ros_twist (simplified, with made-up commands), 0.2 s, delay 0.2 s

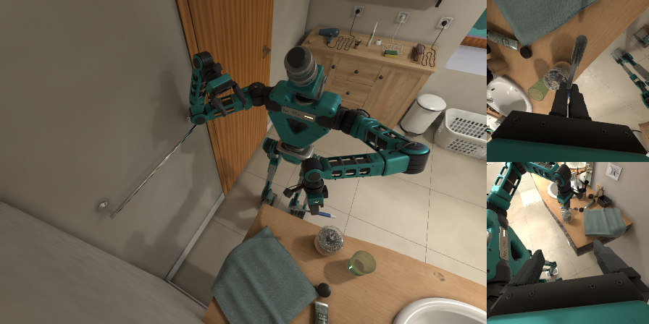R 295 -205 438, 27 77 -58, 95 -31 4, 94. L 450 210 213, 11 28 -95, -87 -43 -23, 10. Camera 865 175 997, -51 -32 -80, -48 88 -5

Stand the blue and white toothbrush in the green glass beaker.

right_twist: {linear: {x: 0.000, y: 0.000, z: 0.000}, angular: {x: 0.00, y: 0.00, z: 0.00}}
right_gripper: {position: 0.094}
left_twist: {linear: {x: 0.034, y: 0.114, z: 0.014}, angular: {x: -0.29, y: -0.33, z: 0.52}}
left_gripper: {position: 0.000}
